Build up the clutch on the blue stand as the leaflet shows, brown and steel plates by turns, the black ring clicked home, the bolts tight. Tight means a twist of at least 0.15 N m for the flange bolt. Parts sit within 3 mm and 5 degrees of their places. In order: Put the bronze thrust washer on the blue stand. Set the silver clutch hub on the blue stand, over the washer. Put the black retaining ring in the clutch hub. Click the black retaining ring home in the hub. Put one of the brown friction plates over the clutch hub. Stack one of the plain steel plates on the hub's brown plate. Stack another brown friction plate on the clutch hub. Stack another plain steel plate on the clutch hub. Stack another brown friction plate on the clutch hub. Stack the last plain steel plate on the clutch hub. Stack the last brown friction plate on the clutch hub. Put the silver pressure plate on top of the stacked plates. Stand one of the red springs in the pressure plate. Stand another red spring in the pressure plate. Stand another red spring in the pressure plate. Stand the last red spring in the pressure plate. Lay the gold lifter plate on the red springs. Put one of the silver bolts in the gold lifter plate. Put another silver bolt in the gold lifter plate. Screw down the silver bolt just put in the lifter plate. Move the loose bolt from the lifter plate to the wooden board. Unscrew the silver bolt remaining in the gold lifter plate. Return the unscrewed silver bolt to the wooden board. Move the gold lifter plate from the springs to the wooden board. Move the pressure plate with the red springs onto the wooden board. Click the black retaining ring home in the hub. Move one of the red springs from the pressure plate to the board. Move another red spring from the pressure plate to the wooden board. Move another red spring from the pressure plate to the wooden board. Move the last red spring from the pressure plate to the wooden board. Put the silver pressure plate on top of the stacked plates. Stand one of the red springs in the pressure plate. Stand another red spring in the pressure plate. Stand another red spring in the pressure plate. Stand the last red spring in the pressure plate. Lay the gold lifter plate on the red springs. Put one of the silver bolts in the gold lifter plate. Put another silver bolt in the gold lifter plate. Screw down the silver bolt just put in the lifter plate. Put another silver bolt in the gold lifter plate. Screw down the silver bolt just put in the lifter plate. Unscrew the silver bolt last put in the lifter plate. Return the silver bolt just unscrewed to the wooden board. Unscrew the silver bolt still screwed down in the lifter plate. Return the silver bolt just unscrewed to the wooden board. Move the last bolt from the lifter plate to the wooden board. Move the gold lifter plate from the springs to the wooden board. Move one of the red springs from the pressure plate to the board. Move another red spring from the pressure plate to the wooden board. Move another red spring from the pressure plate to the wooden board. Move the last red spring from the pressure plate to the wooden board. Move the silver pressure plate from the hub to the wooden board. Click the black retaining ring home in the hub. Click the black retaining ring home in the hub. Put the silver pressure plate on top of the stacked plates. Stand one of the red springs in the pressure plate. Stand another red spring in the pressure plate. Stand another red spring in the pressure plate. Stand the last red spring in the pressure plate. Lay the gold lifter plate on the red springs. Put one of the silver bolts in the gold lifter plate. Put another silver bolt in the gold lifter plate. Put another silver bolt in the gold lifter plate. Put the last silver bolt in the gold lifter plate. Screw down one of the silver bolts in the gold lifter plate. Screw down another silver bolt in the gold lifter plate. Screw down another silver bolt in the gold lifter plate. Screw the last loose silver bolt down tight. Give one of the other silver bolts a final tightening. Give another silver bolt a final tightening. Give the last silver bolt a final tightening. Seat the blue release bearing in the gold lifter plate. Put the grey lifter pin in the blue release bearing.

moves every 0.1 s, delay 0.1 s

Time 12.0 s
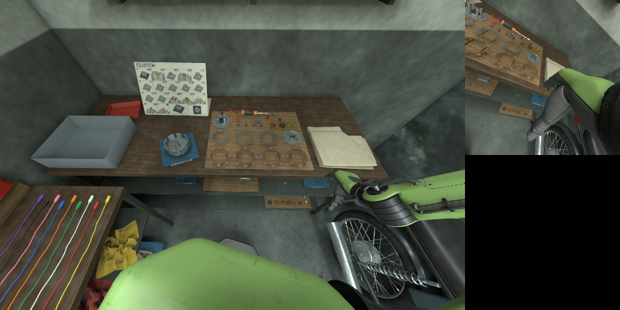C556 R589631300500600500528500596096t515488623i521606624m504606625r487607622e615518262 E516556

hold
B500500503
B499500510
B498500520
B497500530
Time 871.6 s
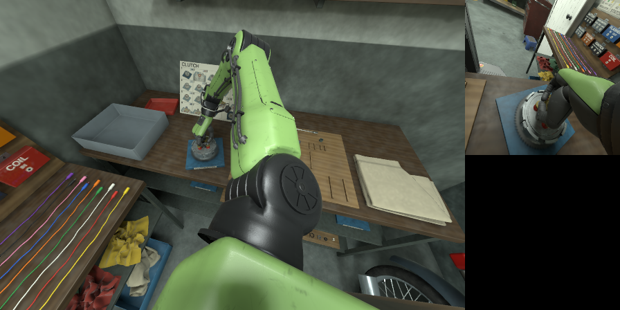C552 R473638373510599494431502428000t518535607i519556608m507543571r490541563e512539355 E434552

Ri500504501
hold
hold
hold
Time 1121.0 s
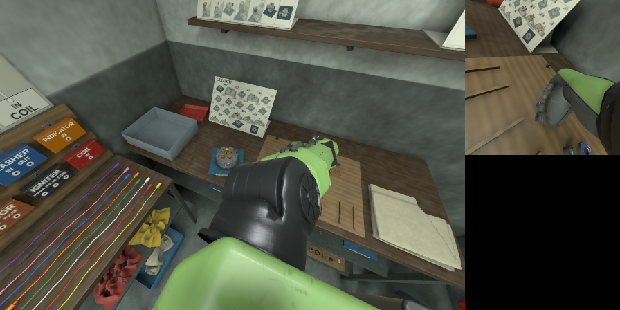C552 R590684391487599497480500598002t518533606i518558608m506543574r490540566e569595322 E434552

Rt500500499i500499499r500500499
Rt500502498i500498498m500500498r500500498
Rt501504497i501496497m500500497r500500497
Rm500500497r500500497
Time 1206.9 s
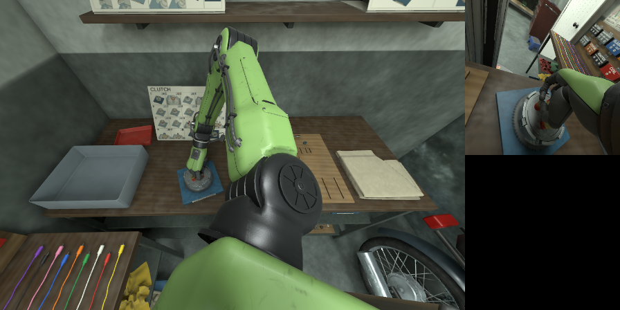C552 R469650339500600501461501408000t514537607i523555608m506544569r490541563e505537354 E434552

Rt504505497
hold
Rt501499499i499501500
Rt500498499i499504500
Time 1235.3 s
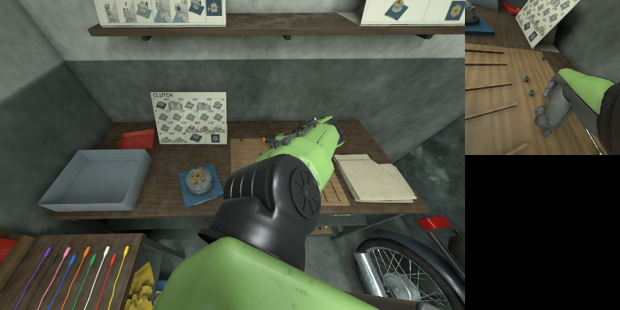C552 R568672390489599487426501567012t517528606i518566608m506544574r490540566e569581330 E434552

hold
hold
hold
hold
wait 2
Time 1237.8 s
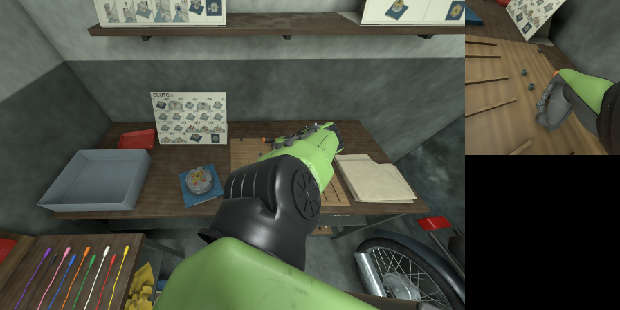C552 R569677390490599491432500574005t517530607i518556608m506543574r490540566e570585328 E434552

Rt500502499i500498498m500500499
Rt501505498i501497497m500500497r500500497
Rt501505498i501496496
Rt501505498i501495497m500500497r500500497
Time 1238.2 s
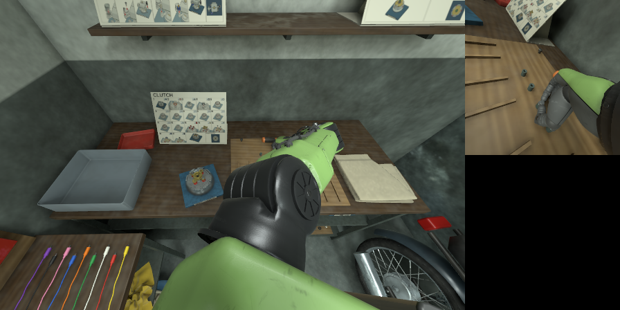C552 R569677390490599491432500574003t517531606i519555608m506544573r490540566e570585328 E434552

Rt500503499m500500497r500500497
Rm500500497r500500497
Rm500500497r500500497
Rm500500497r500500497
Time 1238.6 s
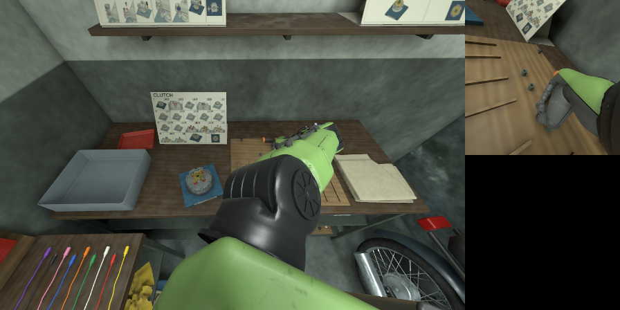C552 R569677390490599491432500573001t518533606i519556608m506544569r490540561e570585328 E434552

hold
R500496500m500500497r500501497e500495500
R500490500e500489500
R500486499e500485500
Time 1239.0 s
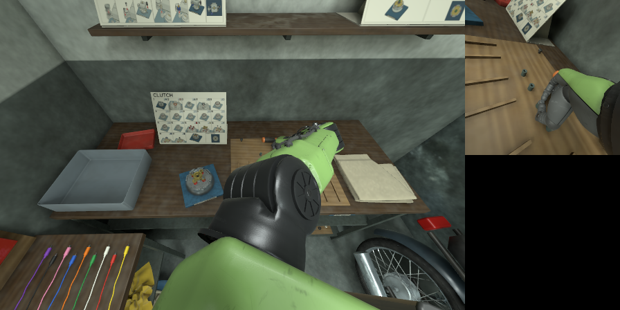C552 R569677390490599491432500574001t518533606i519556608m506544566r490540558e570584328 E434552

R499488499m500501498r500501499e500488500
hold
hold
Rr500501500
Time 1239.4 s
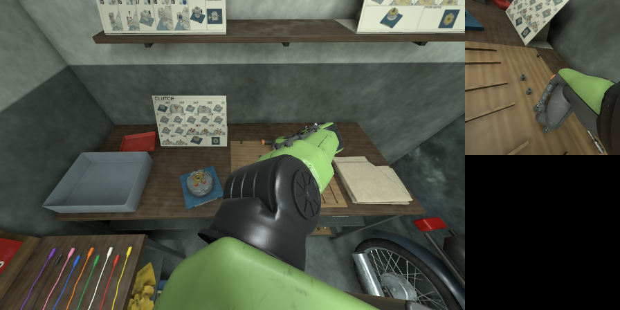C552 R569677390490599491432500574001t518533606i519555608m506545563r490542556e570585328 E434552

hold
hold
hold
hold
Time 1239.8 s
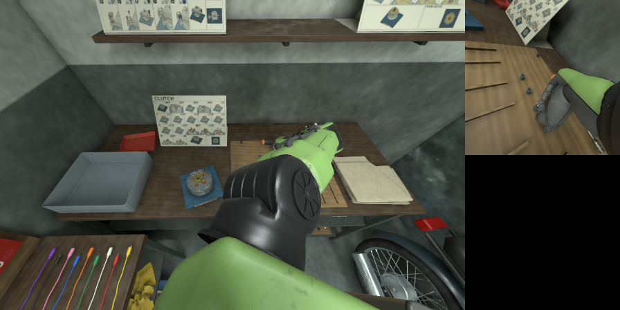C552 R569677390490599491432500574002t518533606i519555608m506545563r490543556e570585328 E434552

hold
R495495500499497500500
R487490501498493500500
R471491503497491499500
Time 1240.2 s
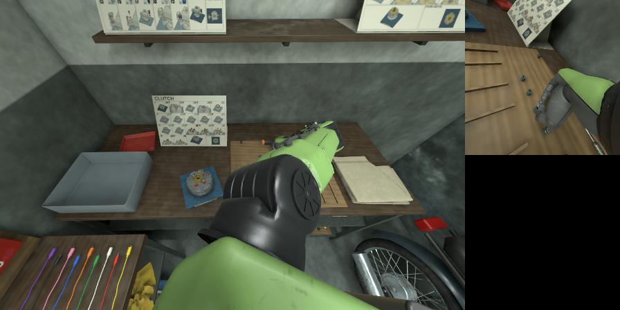C552 R567676390490599489430501571002t518533606i519555608m506545563r490543556e570584328 E434552

R456495503497492499500
R448498501497493500500
R446499499498493500500
R446500496499494500500
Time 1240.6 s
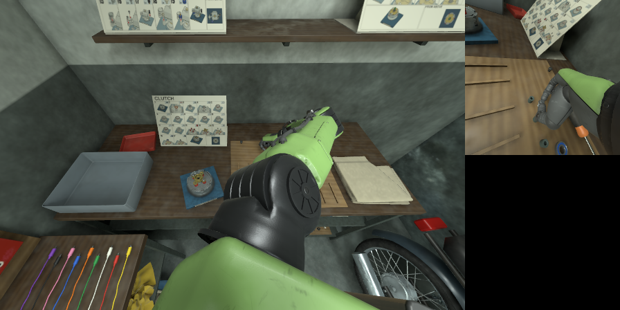C552 R548674391493598484422504563002t518533606i519555608m506545563r490543556e567576334 E434552

R446500492500494500500
R446500489500495500500
R446499486500496500500
R448498483501496500500
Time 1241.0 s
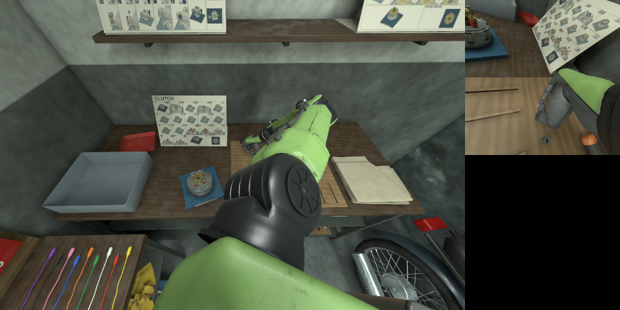C552 R525674387495598483417505556001t518533606i519555608m506545563r490543556e562571340 E434552

R449497480502496500500
R451495478502497500500
R452492475501497500500
R453489473501497500500
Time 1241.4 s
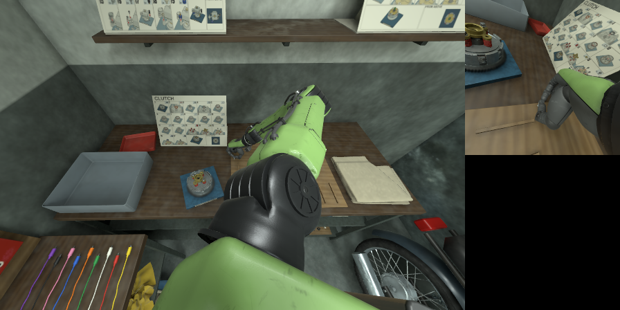C552 R503673378496599485414504552001t518533606i519555608m506545563r490543556e557566344 E434552

R455487472502497500500
R457484470502497500500t499501499m500500501r500500501
R459481468502497501500
R462479467502498501500
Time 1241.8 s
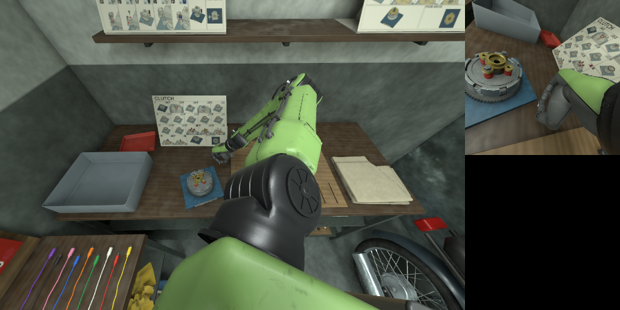C552 R484667366497599488412503548001t518533606i519555608m506545564r490543557e550561348 E434552

R465477466502498501500
R467475464501497501500
R470473464501497500500
R474473466501497500500
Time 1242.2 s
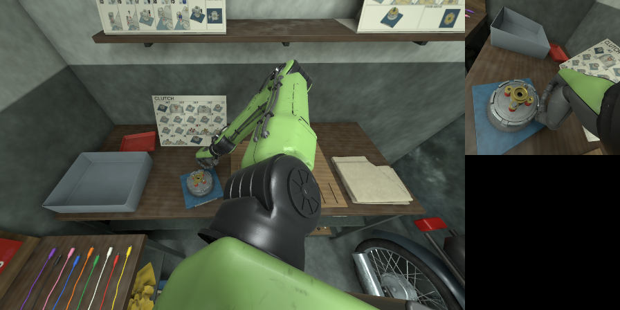C552 R469656351496599490411501545001t518533606i519555608m506545564r490543557e542554352 E434552

R478475469501497501500
R484480475
R490485482500499500500
R494491489500499500500
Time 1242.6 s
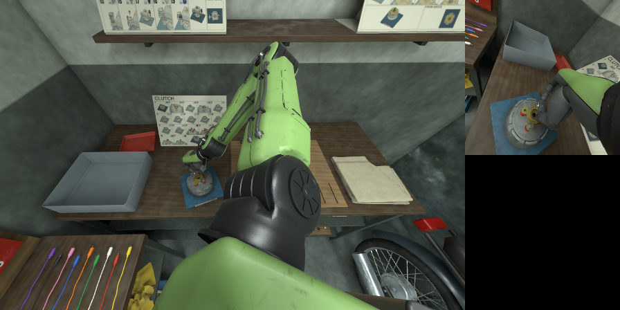C552 R461646339496600492409500542001t518533606i519555608m506545564r490543557e531545355 E434552

R496495494
R498497497
hold
hold
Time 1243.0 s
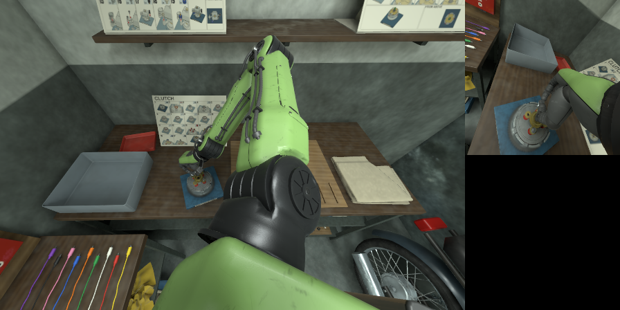C552 R459644336496600492409500541001t518533606i519555608m506545564r490543557e527542355 E434552

hold
R500502500
R500509500e500509500
R500517500e500517500
R500524500e499521500
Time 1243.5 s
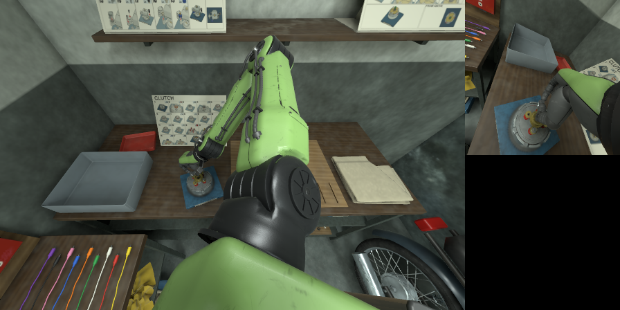C552 R459645336496600492409500541001t518533606i519555608m506545564r490543557e527542355 E434552

R500527500e499522500
R499526499e499522500
R498521499e500521500
R498514499e500517500
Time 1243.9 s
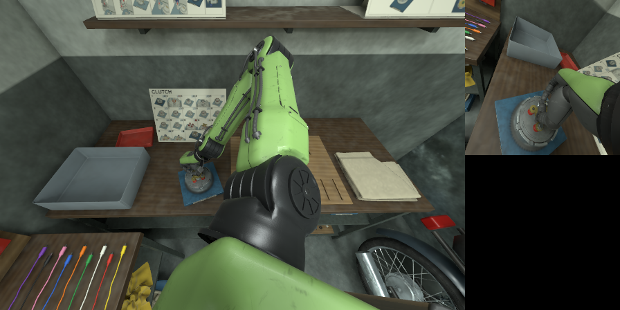C552 R460645336497600491409501541001t518533606i519555608m506545564r490543557e527542355 E434552

hold
hold
hold
hold
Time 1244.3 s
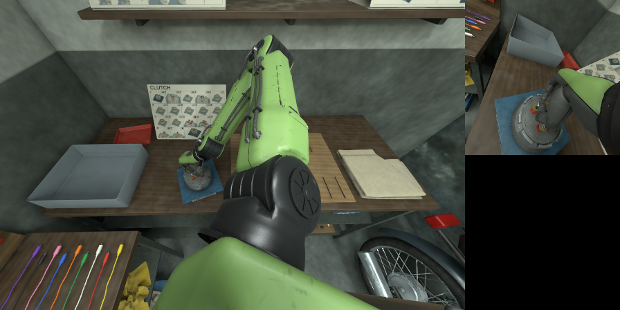C552 R459644336496600492409500541001t518533606i519555608m506545564r490543557e527542355 E434552

hold
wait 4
R501500499
R502500499501501500500
hold
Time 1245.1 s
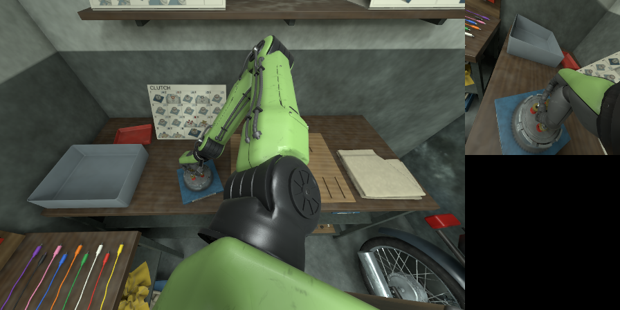C552 R459644336496600492409500541001t518533606i519555608m506545564r490543557e527542355 E434552

hold
hold
R499500500
hold
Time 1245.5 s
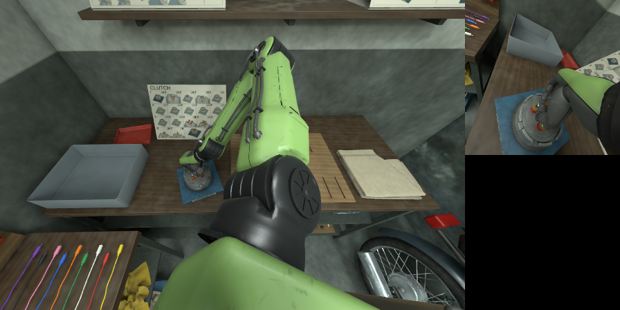C552 R460644336496600493409500542001t518533606i519555608m506545564r490543557e528543355 E434552

hold
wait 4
R499502499
R500503499
R500504500
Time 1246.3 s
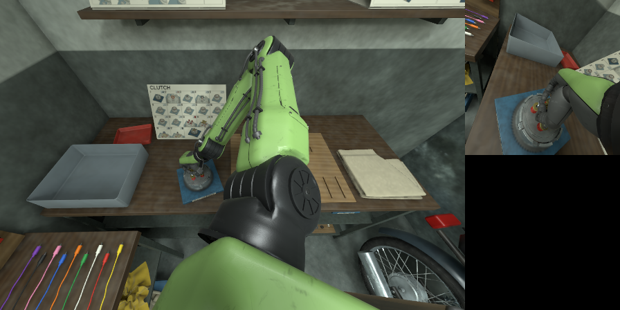C552 R459644336496600493409500542001t518533606i519555608m506545564r490543557e527542355 E434552

R500504500
R500504500
R499504500
R499504500
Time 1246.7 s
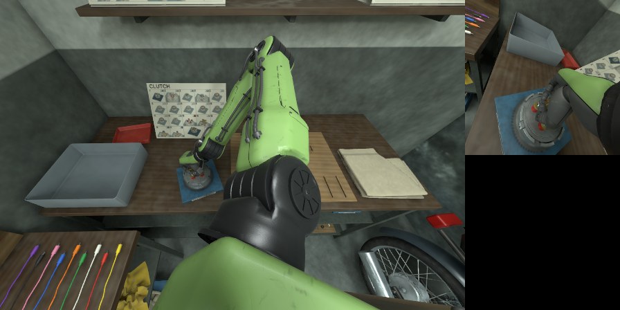C552 R459644336496600493409500542001t518533606i519555608m506545564r490543557e527542355 E434552

R500504499
R500503499
R500502500
R500501500t499501498i501496498m500500501r500499501
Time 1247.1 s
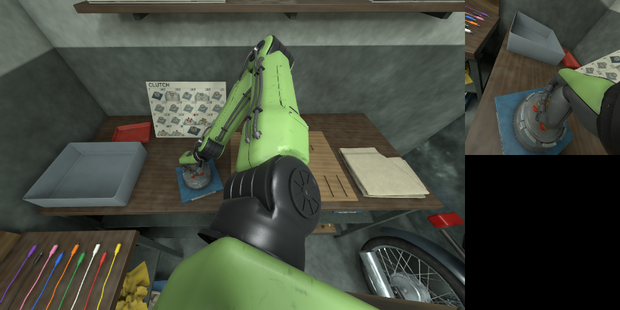C552 R459644336496600493409500542001t518533606i519555608m506545564r490543557e527542355 E434552

hold
hold
R500501499499499500500
R500502499499498500500r500500499
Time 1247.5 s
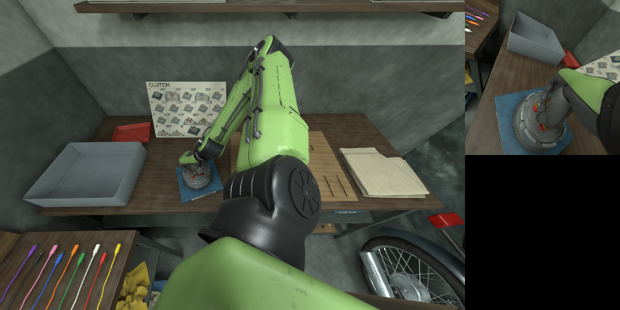C552 R459644336496600493409500542002t517533606i519555608m506545565r490542558e527542355 E434552

Rt500501500i500499500r500500499
Rt500499500i500501500r500501500
Rt501497500i500503500r500500501
Rt500496501i499504500
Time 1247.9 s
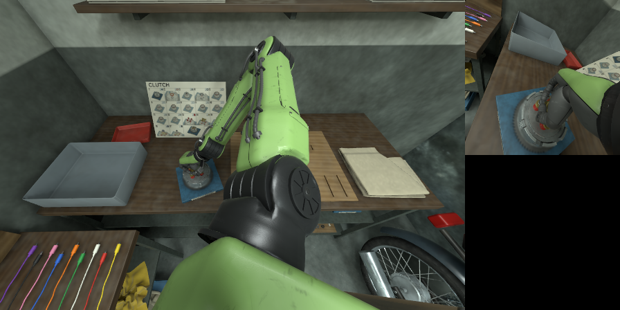C552 R459645336497600492408500540002t517533606i519555608m506545565r490542557e527543355 E434552

Rt500495500i500505500
Rt500498500i499508500m500499504r500499503
R500500500t500501500i499506500m500500506r500499505
Rm500500506r500499506
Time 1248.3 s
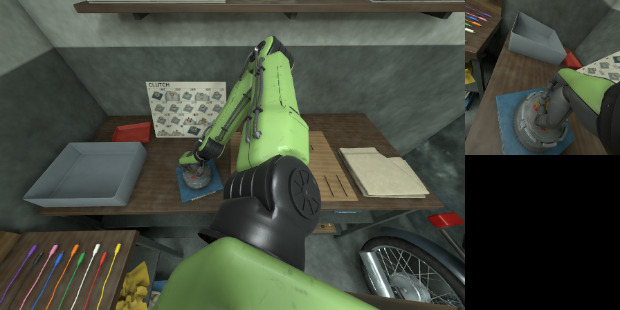C552 R459645336497600492408500540010t517528606i519562608m506544567r490541560e527542355 E434552

Rm500500505r500499505
hold
Rm500499502
hold
R500500500501499500500m500500501
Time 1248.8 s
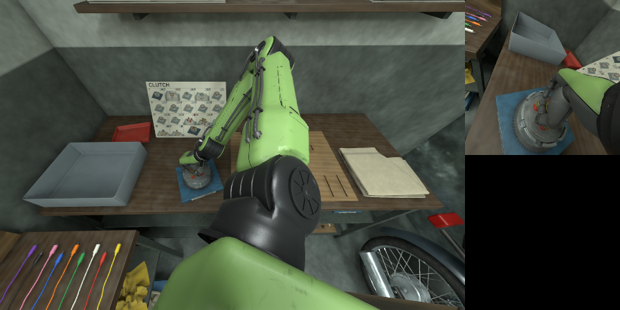C552 R459645336497600492409500540009t517530606i518564608m506544573r490540566e528543355 E434552

R500500499502498499500
R500499498503497498500
R500499498504496497500
R500499499505496497500
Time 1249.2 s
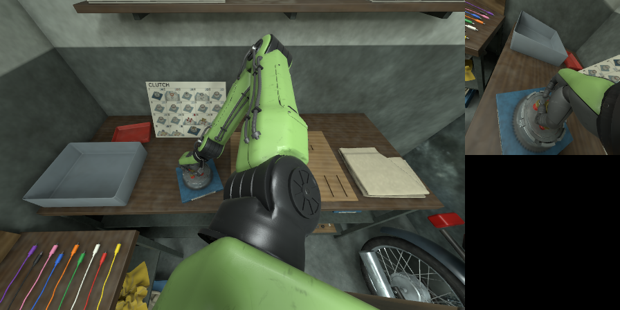C552 R459645336499600495407501537009t517530606i518564608m506544574r490540566e526542355 E434552

R500499500504497499500
R500498499
hold
hold
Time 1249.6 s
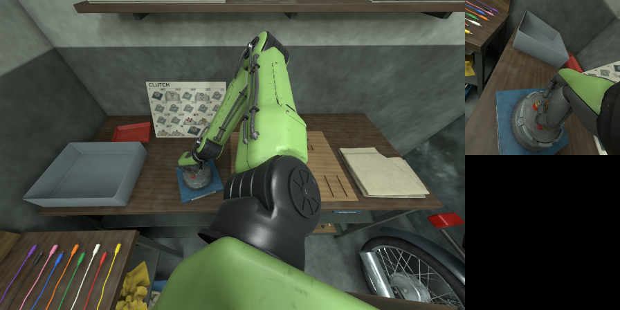C552 R460644336500600499406501534009t517530606i518564608m506544574r490540566e524540355 E434552

hold
Rt500504500i500495500
Rt500505500
Ri500494500
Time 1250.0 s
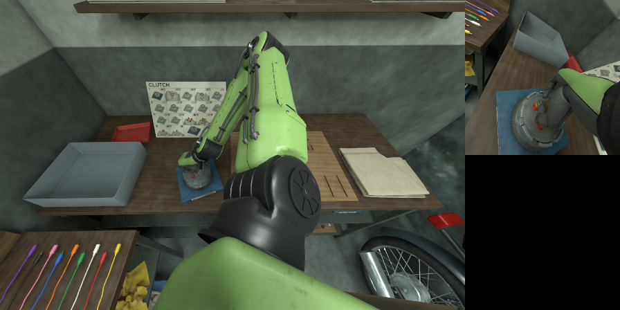C552 R460644336500600499406501534006t517532606i518562608m506544574r490540566e524540355 E434552

Ri501494499
Ri501494500
Ri501495500
Rt501499499i500499499
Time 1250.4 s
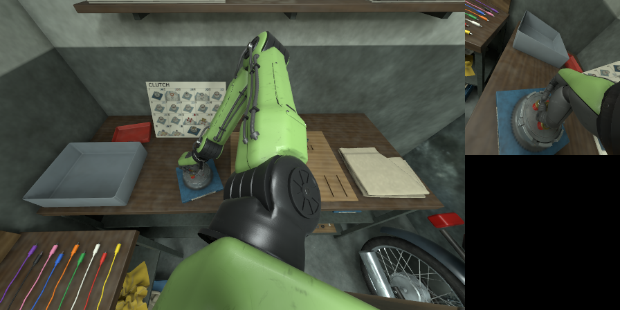C552 R460644336500600499406500534000t517535606i519556609m506544574r490540566e524540355 E434552

R500500500t501502498i501497497m500500497r500501498
Ri500498497r500500497
Rt500503499i500496498m500500497
Rt500504498i500495498m500500497r500500497
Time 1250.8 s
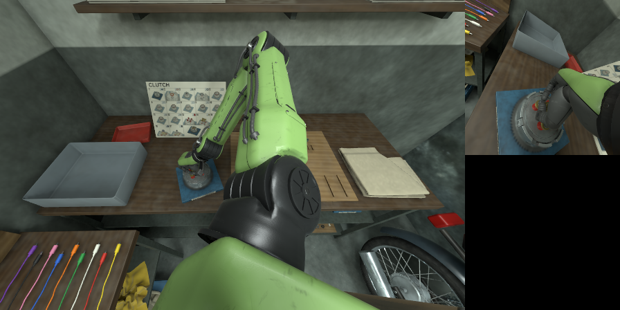C552 R459644336500600499406501534000t518535606i519556607m507544572r490540563e524540355 E434552

Ri501495498m500500497r500500497
Rm500500497
Rm500500497r500500497
Rt500502499i500496499m500500497
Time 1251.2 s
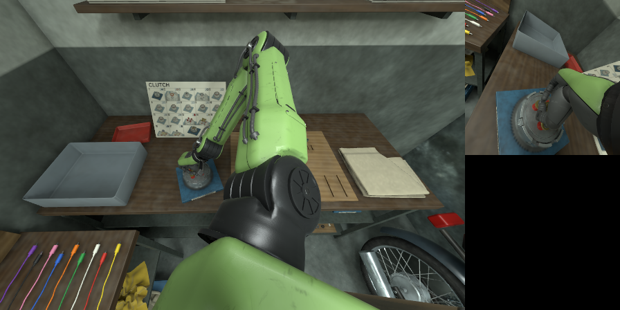C552 R459644336500600499406501534000t518535606i519556608m507544568r490540560e524540355 E434552

Ri500497499r500501499
Rm499500500
Rm500500501
hold
Rt501503498i501496498m500501500r500501500
Rm500501499r500501499
Rt501504498i501495498m500501498r500501498
Rt500504498m500500497
hold
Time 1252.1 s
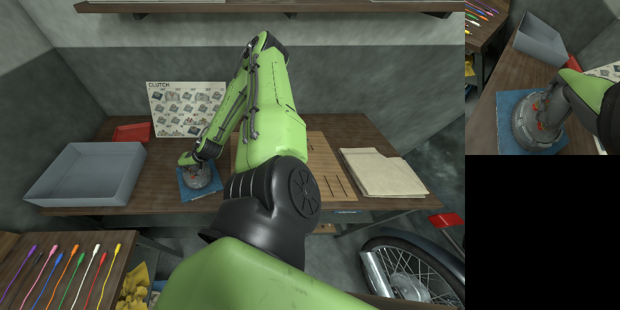C552 R459644336500600499406500534001t518534606i519555608m506545565r490542557e523540355 E434552

Rr499501499
hold
Rt501505498m500500501r500500501
Rt500500499i500502499m500500502r501499502
Rt500498500i500505500m500500503r501499503
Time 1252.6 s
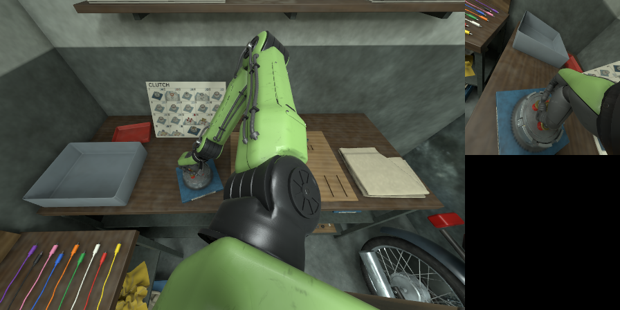C552 R459644336500600499406500534000t517535606i519555608m506544564r490543557e523540355 E434552

Rt498498500i502504500m500500503
Rt495499501i506502501r500499502
Rt492501500i508498500m500500502r500499502
Rt492502500i507497500
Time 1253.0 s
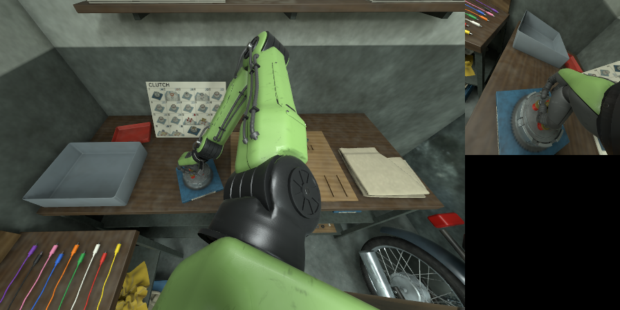C552 R460644336500600499406501534004t514533606i523559608m506544567r490542560e524540355 E434552

Rt496503500i503496500m500500502r500500502
Rt500505499i498494499
Rt504507498i495492497
Rt505506498m500500501
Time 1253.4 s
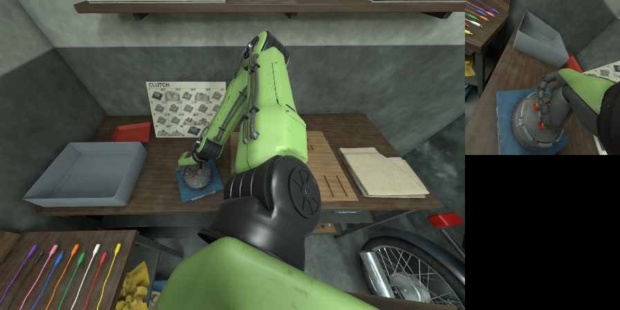C552 R460644336500600499406501534000t510536606i526553607m506544569r490541562e524540355 E434552

Rt505504499
Ri497495498r500500501
Rt505504498i496495497
Rt505504497i496496497
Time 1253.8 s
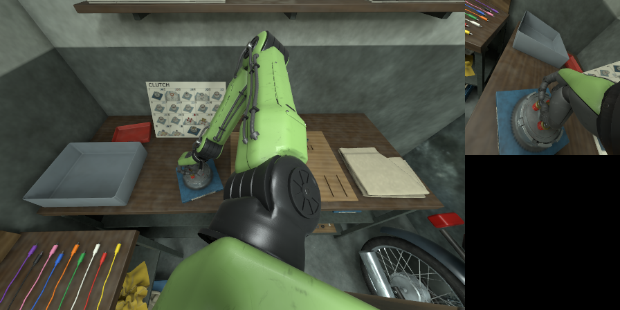C552 R459644336500600499406500534000t512536607i525553608m506544570r490541563e523540355 E434552

Rt506505497
Ri497495497
Rt505505497
hold
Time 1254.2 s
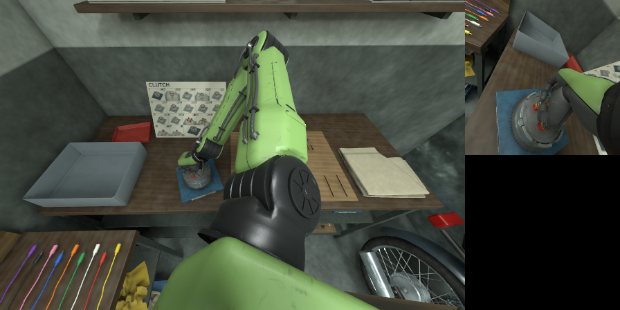C552 R459644336500600499406500534000t515535607i520555608m506544570r490541563e523540355 E434552

Rt502500500i499500500m500500501
Rt502499499i500503500
Rt502498499i500505500
Rt500498499
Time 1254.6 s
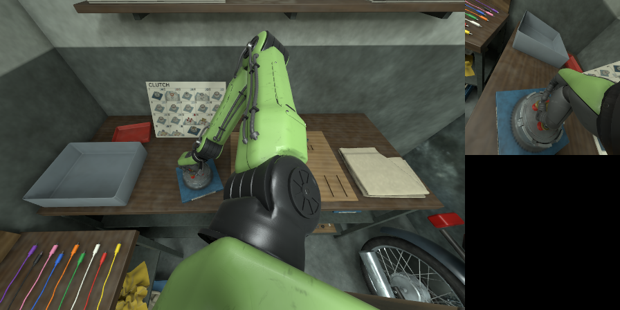C552 R459644336500600499406501534001t518534606i519556608m506544570r490541563e523540355 E434552

Rt496499500i504502500
Rt491500501i507499500
Rt490501501i508497500
Rt493502500i505496500
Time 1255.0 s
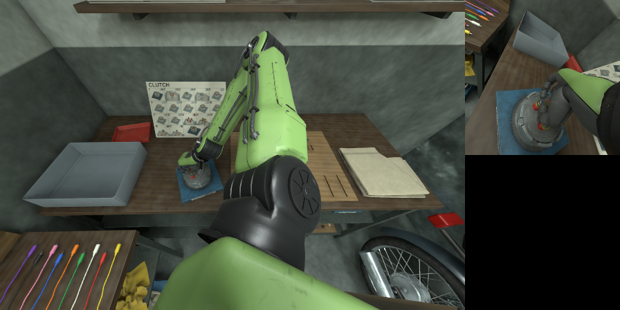C552 R460644336500600499406501534003t513533606i524559608m506544571r490541563e524540355 E434552

Rt499504499i501495499
R500500500501500500500t503507498i496493498
Rt505508498i495492497
Rt505505499
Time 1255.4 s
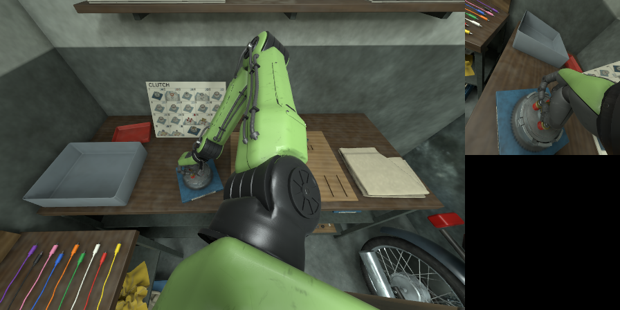C552 R460644336500600500406500534000t510537606i525554608m506544571r490541563e524540355 E434552

Ri497495498
Rt506504498i497495497
hold
Rt506505497i497495497
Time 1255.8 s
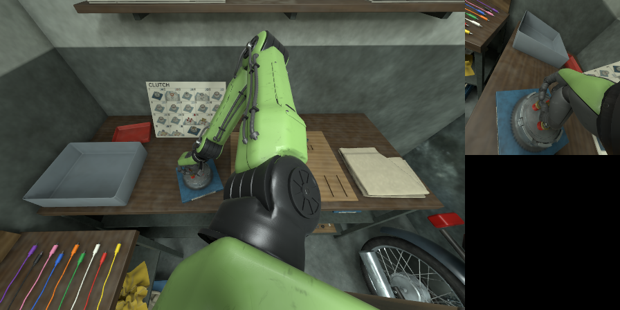C552 R459644336500600500406500534000t513536607i524554609m506544571r490541563e523540355 E434552

Rt505505497i496495497
Rt505505497
Ri498495497
Rt504506497
